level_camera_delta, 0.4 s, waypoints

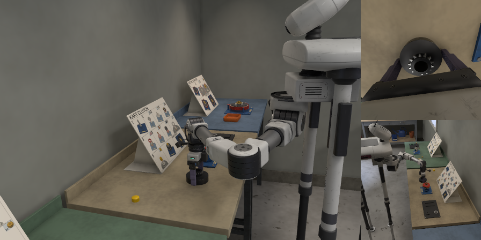R 46 567 1158, 0 100 1, 32 -1 95, 102. Base. Camera 584, -1 26 96, 100 4 0

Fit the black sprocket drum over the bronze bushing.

R500496501500500500478 B500500500
